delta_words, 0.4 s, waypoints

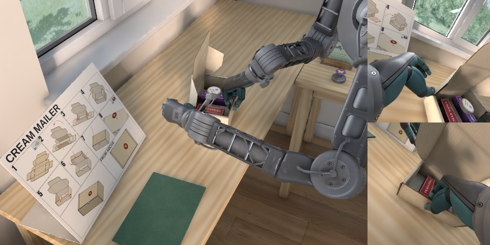R 146 824 1020, 0 100 -1, -96 1 29, 0, tips 15 39 124, 17 51 124, 7 45 63, -11 42 56. L -20 755 947, 20 51 83, 96 7 -28, 36, tips 13 -23 124, 21 -74 125, 4 -74 125, -12 -75 122. Base. Camera 873, -2 66 75, 100 2 0

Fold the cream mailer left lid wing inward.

R right 2 down 11 away 2 tipaway 0 open 1t503528487i505476487m500500500r500500500 L right 21 up 10 away 27 tipaway 1 tipright 4 open 5t503505501i500499500m500500500r500500500 B500500500
